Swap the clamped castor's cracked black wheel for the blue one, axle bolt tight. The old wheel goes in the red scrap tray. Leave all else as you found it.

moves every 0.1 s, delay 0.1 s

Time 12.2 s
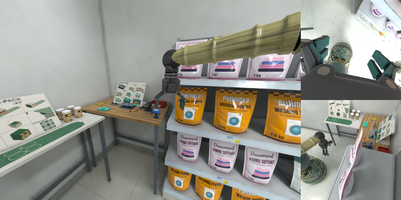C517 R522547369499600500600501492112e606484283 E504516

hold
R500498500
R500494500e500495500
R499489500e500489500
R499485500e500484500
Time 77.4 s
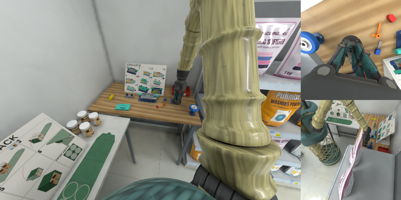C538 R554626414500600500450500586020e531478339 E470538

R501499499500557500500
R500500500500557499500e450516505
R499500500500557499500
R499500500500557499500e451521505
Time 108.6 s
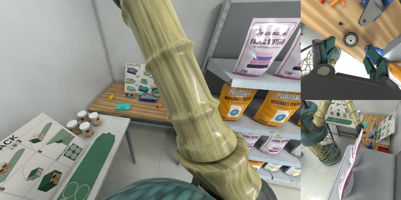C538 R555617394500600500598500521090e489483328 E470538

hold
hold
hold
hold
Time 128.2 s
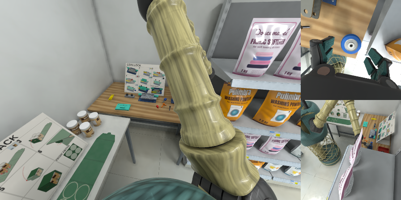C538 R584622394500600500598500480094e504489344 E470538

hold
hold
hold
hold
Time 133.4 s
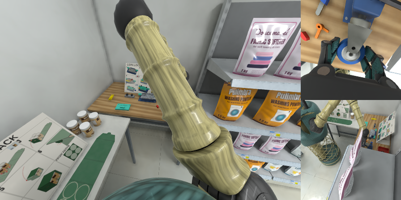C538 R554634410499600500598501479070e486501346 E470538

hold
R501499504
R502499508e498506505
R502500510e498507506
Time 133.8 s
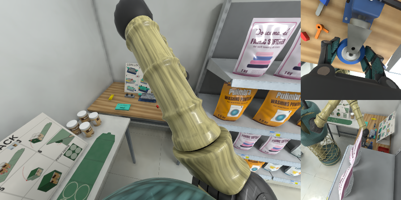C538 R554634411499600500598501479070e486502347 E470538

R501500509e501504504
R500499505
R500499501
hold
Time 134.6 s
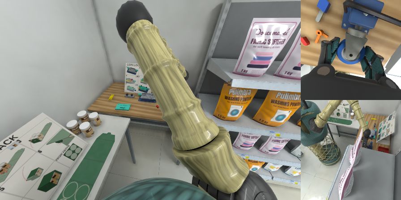C538 R555634414499600500598501479070e486504348 E470538

hold
hold
hold
hold
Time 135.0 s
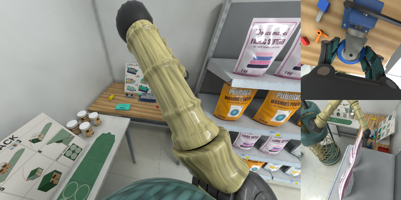C538 R555634414499600500598501479070e486504348 E470538

hold
hold
hold
hold
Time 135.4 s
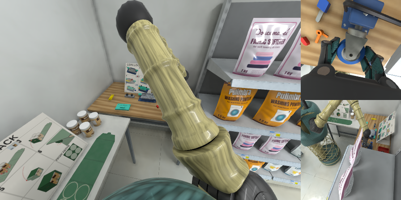C538 R555634414499600500598501479070e486504348 E470538

hold
hold
hold
hold
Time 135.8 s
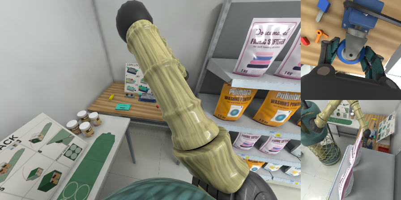C538 R555634414499600500598501479070e486504348 E470538

hold
hold
hold
hold
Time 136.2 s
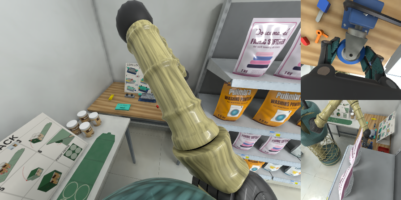C538 R555634414499600500598501479070e486504348 E470538

hold
hold
hold
hold
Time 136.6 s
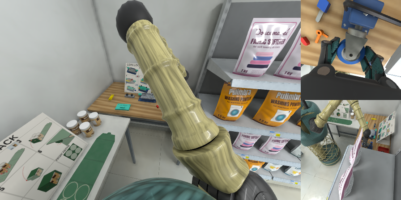C538 R555634414499600500598501479070e486504348 E470538

hold
R500500500500500500522
hold
hold
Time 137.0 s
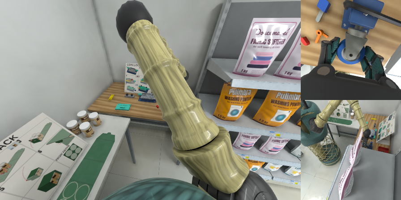C538 R555634414499600500598501479076e486504348 E470538

hold
R500498499
R500487499
R499477499500499500460
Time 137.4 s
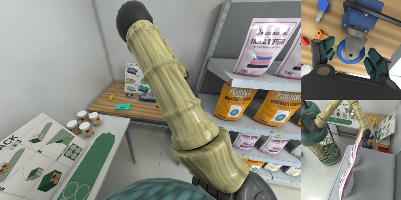C538 R555634414499600500598501479092e486503347 E470538

R498475499500495500460
R497480498500488500460e500488489
R495489497500476500471e506486490
R493495495499465500500e514481491
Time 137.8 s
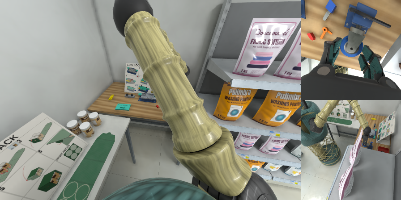C538 R554625414499600500599501488053e486498343 E470538

R492498493499457500500e521477490
R491498493500452500500e526475489
R490498493500450500500e529475489
R489497494500449500500e531475489
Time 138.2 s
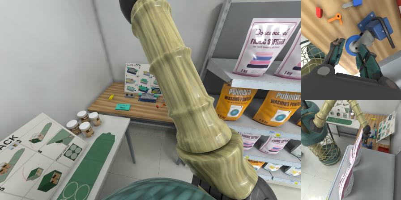C538 R550624411500600500583500555044e497486338 E470538

R489498493500449500500e533477490
R490498493499450501500e534480490
R490498493499450501500e535482491
R490498493500449500500e536483491
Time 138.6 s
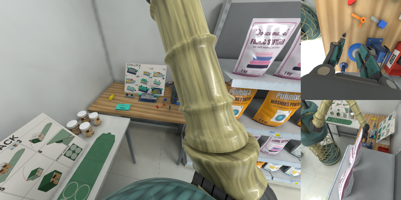C538 R546623409500600499523501597044e512478333 E470538

R489497493500449500500e537484492
R489498493500450500500e537487493
R490498493499452501500e535490494
R491498494499456501500e533492495
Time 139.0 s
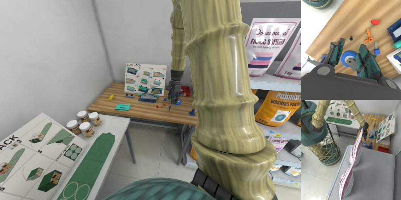C538 R541622406500600500449500586044e527472330 E470538

R493498496500466500500e526494497
R495499497500477500500e518497498
R497499498500488500500e509499499
hold
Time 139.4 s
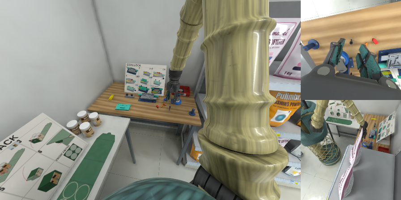C538 R538622404500600500416501555044e535470329 E470538

hold
hold
hold
hold
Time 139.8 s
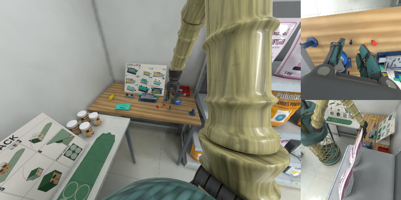C538 R539622404500600500416500554044e535470329 E470538

hold
hold
hold
hold
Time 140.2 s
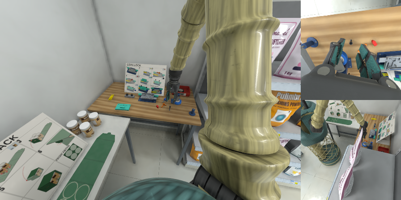C538 R539622404500600500416500554044e535470329 E470538

hold
hold
hold
hold
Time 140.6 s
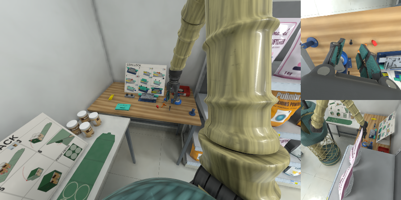C538 R539622404500600500416501554044e535470329 E470538

hold
hold
hold
hold
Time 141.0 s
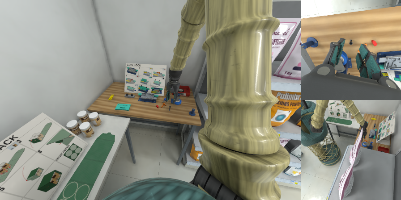C538 R539622404500600500416501554044e535470329 E470538

hold
hold
hold
hold
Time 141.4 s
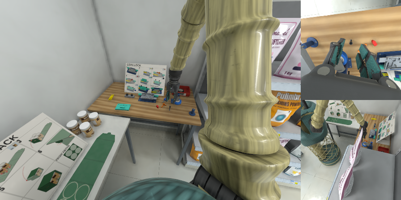C538 R539622404500600500416501554044e535470329 E470538

hold
hold
hold
hold
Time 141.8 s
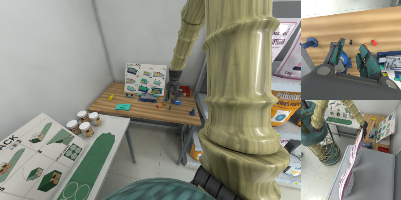C538 R539622404500600500416500554044e535470329 E470538

hold
hold
R500514499500500500482
R500527499
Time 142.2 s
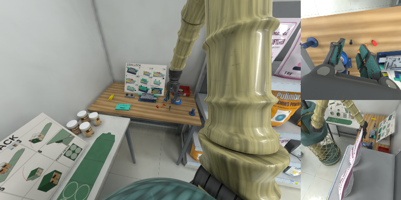C538 R539622404500600500416500554044e535471330 E470538

R500531500
R500526501e499513518
R499519499e498511514
R499514498e500508511
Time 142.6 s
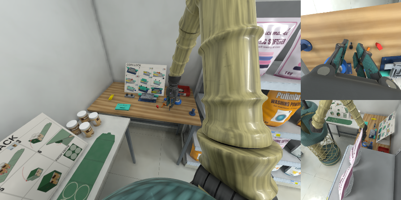C538 R539634404500600499416501554026e535477338 E469538

R499508499e501504506
Re501502502
R500500500
R500499500500500500474
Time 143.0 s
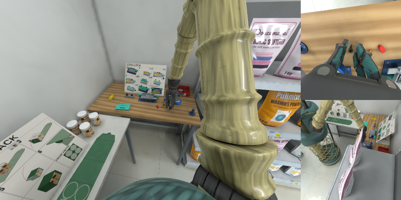C538 R538638404500600500416501554026e535478340 E470538

hold
hold
hold
hold
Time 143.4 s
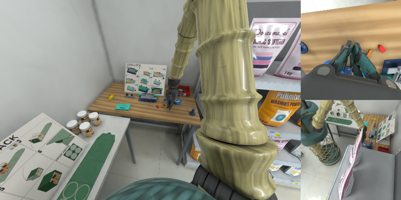C538 R538637404500600500416501554007e535478340 E470538

hold
hold
hold
R500486499
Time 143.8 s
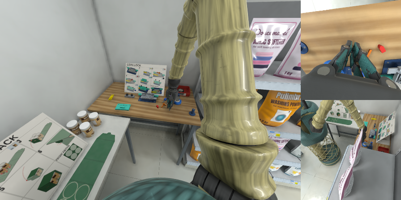C538 R539637404500600500416500554007e535478340 E470538

R500472499e499485480
R499458499e498479472
R499452500e498478468
R503458503e501483473
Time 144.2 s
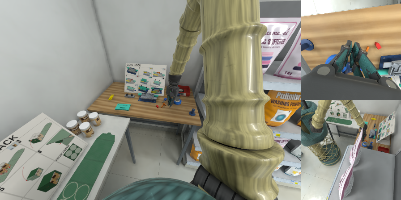C538 R539627404500600500416500554007e535473333 E470538

R509471506e504490484
R518485513e511498498
R526496518e516505509
R530501520e518508514
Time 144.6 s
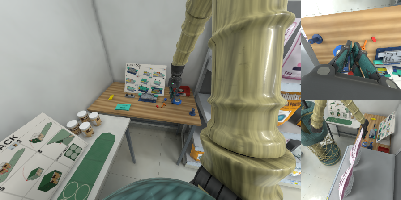C538 R544613408500600500416500554007e540469327 E470538

R529502519e517508513
R519503512e511506510
R508505505e505504507
R501503501e500502503
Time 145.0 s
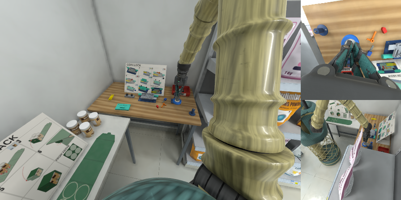C538 R554615414500600499416500554007e545471331 E470538

Re499501501
hold
R500499500
hold
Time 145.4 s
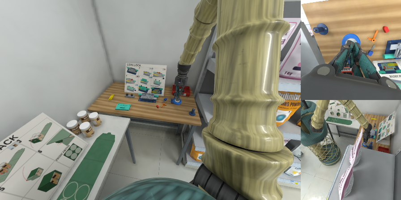C538 R554616414500600500416501554007e545472331 E470538

hold
R500501500
R500502500
R499503500
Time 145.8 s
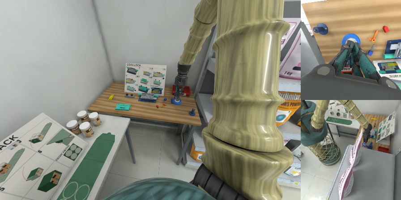C538 R555616415500600500416501554007e545472332 E470538

R499503499
R500503499
R500503499
hold
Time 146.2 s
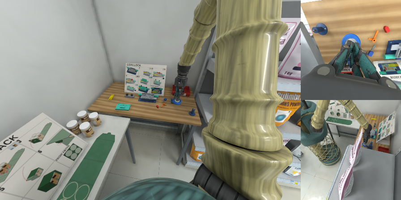C538 R555617415500600500416501554007e545473333 E470538

hold
hold
hold
hold
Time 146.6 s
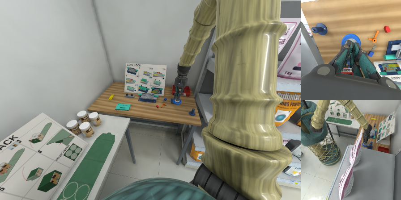C538 R554618414500600500416501554007e545473333 E470538

R500505500
R500511500
R499514500
R499512500
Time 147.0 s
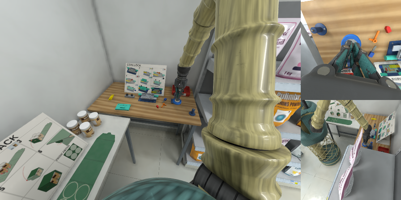C538 R555621414500600499416501554007e546474335 E470538

R500509499e499504506
R500507499e499503505
R500506499e499503504
R500505500e500503503
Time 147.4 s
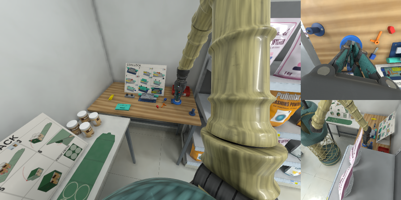C538 R554625415500600500416501554007e545476338 E470538

Re500502502
hold
hold
hold
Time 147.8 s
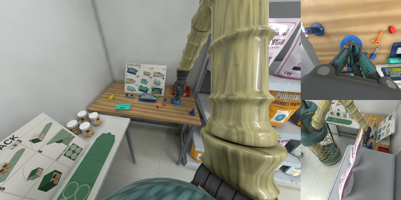C538 R555625415500600500416500554007e545476338 E470538

hold
R500504499500524500500
R500503499500547500500e461505505
R499503500500557499500
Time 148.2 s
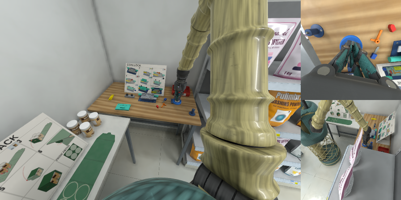C538 R554625415500600500431500572007e538477338 E469538

R499503499500558499500e448511506
R499503499500558499500
R500503499500558499500e448516506
R500502499500558499500
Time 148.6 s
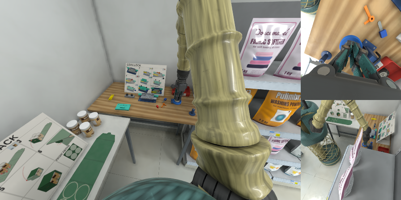C538 R555625415499600500509500600007e518481340 E470538

R499502499500558499500e449522507
R499502499500558499500
R499502500499558499500e452528507
R499502500499558500500e454530507
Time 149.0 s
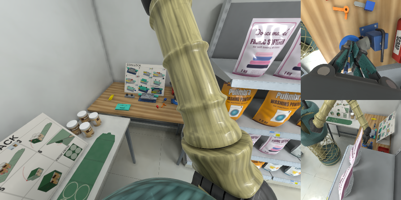C538 R555626415499600500581500559007e499490342 E470538

R499501500500558499500
R499501500500558499500e461530505
R499501500500558499500
R499501500500558499500e467531504
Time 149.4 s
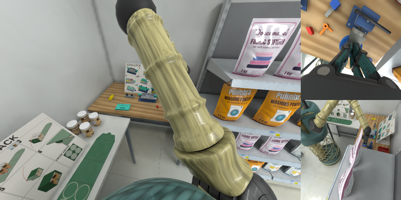C538 R555626415499600500597501478007e483502345 E470538

R499501500500558499500e470531504
R499501500500557500500e473530504
R499501500500556500500
R499501500500555499500e479527503
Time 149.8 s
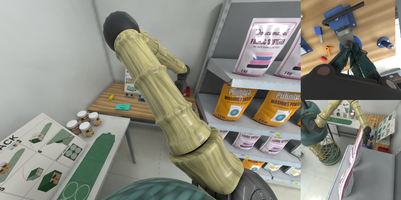C538 R555626414499600500548500412007e472514346 E470538

R499500500500555499500e480527502
R499500500501555499500
R499500500501555499500e485524503
R499500500500555500500e486524503
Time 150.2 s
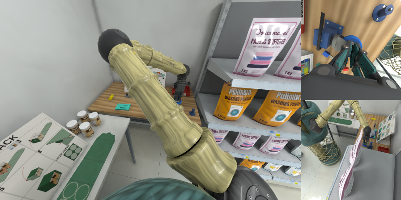C538 R555626414500600500470500405007e465524347 E470538

R499500500500554500500
R499500500500552500500e489521502
R499500500501552499500
R499500500500552499500e491519502
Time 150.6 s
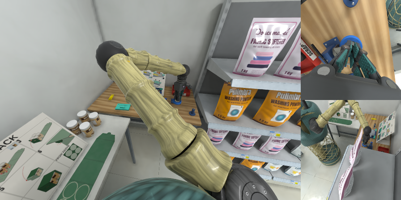C538 R555626414500600500415500447007e462530348 E470538

R499500500500552500500e492518502
R500500500501551500500
R500500500501547500500e494514501
R499500500500539500500
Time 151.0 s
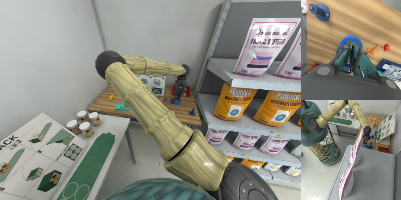C538 R555626414500600500404500529007e458539349 E470538

R499500500500522499500
hold
R499499500500501500500
hold
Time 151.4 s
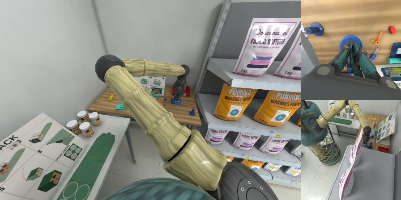C538 R555626415500600500416501554007e458541349 E470538

hold
hold
hold
hold
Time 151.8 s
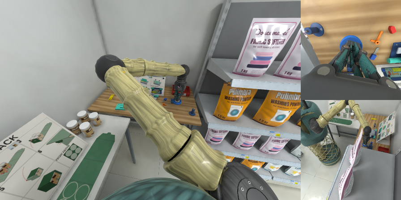C538 R555626414500600500416501555007e458540349 E470538

R500500500500499500513
hold
hold
hold
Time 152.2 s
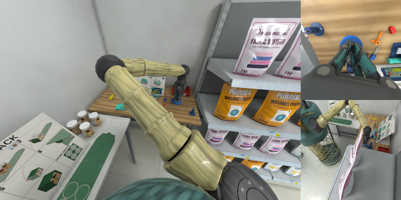C538 R555626415500600500416501554020e458540349 E470538

R499499499500494500500e500500500
R499499499500474500500e501495499
R500499500500456500500e505488499
R500499500500448500500e506484498
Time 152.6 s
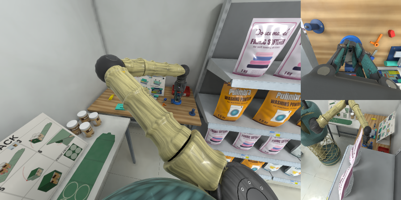C538 R555626414501600500405501531020e459538349 E470538

R500500499500447500500e507483498
R499499499500446500500e508482498
R500499499499446500500e509482498
R500499500499447500500e511481499
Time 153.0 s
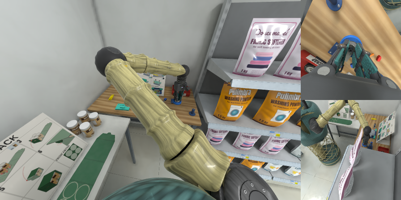C538 R555626414501600500407501463020e461533348 E470538

R500500500500447500500e510481498
R500499500500447501500e511480498
R500499499500447500500
R500499500500446500500e514478497
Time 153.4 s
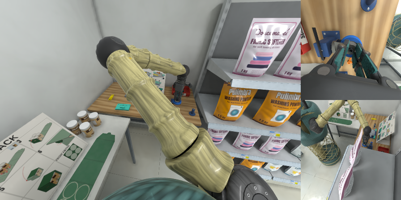C538 R555626415500600500470500404020e467522347 E470538

R499499500499445500500
R499500499499445500500e517476497
R500499499500445500500e518476497
R501499500500444500500
